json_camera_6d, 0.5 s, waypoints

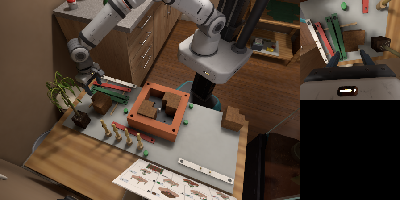R -270 -60 841, 2 58 82, -45 74 -51, 66. Camera 797, -1 -57 -82
{"arm": {"position": [-0.270, -0.060, 0.841], "rotation": [0.894, 0.359, -0.270, -0.448, 0.735, -0.508], "gripper": 0.066}}

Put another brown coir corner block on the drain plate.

{"arm": {"position": [-0.276, -0.025, 0.888], "rotation": [0.890, 0.364, -0.274, -0.455, 0.733, -0.506], "gripper": 0.066}}
